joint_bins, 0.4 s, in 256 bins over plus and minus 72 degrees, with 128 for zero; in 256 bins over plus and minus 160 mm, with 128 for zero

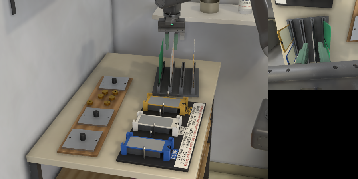R joints 11 37 75 0 67 64, 575 -167 214, 0 0 -100, 96 26 0, 24. Torso joints 469. Base. Camera 17 1526 948, 35 -81 -47, -92 -39 -2

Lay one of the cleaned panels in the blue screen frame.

128 129 129 128 126 128 55 128 128 128 128
